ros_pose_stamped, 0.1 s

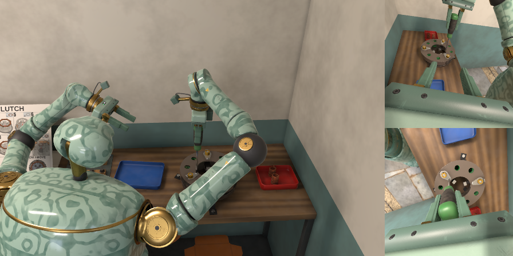R 502 -244 271, 1 3 -100, 98 21 2, 29. L 494 9 285, 0 -91 -42, -100 0 0, 52. Base. Camera -515 -482 991, 81 21 -55, 26 -97 2
right_pose: {position: {x: 0.5023, y: -0.2438, z: 0.2707}, orientation: {x: -0.627, y: -0.779, z: -0.015, w: 0.006}}
right_gripper: {position: 0.0289}
left_pose: {position: {x: 0.4944, y: 0.0094, z: 0.2853}, orientation: {x: 0.597, y: -0.596, z: 0.380, w: 0.380}}
left_gripper: {position: 0.0524}
base: {forward: 0.0000, left: 0.0000, turn_left: 0.000}

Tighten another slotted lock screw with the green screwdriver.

right_pose: {position: {x: 0.5056, y: -0.2428, z: 0.2680}, orientation: {x: -0.627, y: -0.779, z: -0.008, w: 0.009}}
right_gripper: {position: 0.0000}
left_pose: {position: {x: 0.4943, y: 0.0094, z: 0.2854}, orientation: {x: 0.596, y: -0.596, z: 0.380, w: 0.380}}
base: {forward: 0.0000, left: -0.0001, turn_left: 0.000}
